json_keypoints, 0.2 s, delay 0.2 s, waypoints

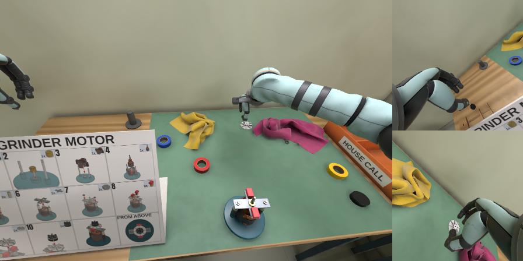R 658 -241 118, -2 0 -100, 99 -11 -2, 18, tips 14 17 91, 14 59 92, 5 37 63. L 484 307 327, 0 0 -100, -99 -12 0, 23, tips 13 -22 104, 20 -57 105, 5 -57 106. Base. Camera 175 -9 507, 72 -8 -69, -10 -100 2
{"right": {"points": [659.5, -241.3, 237.7, 638.8, -239.5, 118.0, 676.4, -243.4, 117.4], "thumb": [14.0, 17.3, 90.5], "index": [14.3, 58.7, 91.7], "middle": [5.1, 36.6, 62.7]}, "left": {"points": [483.7, 306.4, 446.8, 462.5, 304.1, 326.8, 504.9, 309.2, 326.8], "thumb": [12.8, -21.7, 104.1], "index": [20.1, -57.0, 105.1], "middle": [4.9, -57.0, 105.6]}, "base": [0.0, 0.0, 0.000]}

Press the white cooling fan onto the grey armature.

{"right": {"points": [698.2, -275.3, 207.2, 681.8, -269.2, 87.2, 713.6, -283.0, 87.2], "thumb": [13.8, 20.4, 90.5], "index": [14.1, 58.2, 90.6], "middle": [5.1, 36.6, 62.6]}, "left": {"points": [483.2, 307.0, 447.1, 462.0, 304.5, 327.1, 504.3, 309.7, 327.1], "index": [20.0, -56.9, 105.0], "middle": [4.9, -57.1, 105.5]}, "base": [0.3, -0.4, 0.000]}
